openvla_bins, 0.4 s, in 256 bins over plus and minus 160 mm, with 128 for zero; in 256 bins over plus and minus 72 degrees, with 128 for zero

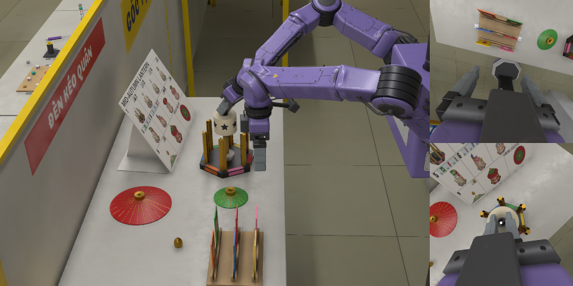R 30 -112 2086, -41 50 76, 64 -44 63, 21. L 114 30 1637, 5 84 54, 2 -54 84, 94. Base. Camera 1239, -5 -84 -54

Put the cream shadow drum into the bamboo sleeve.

130 162 150 128 128 128 40 128 128 128 128 128 128 255 128 128 128
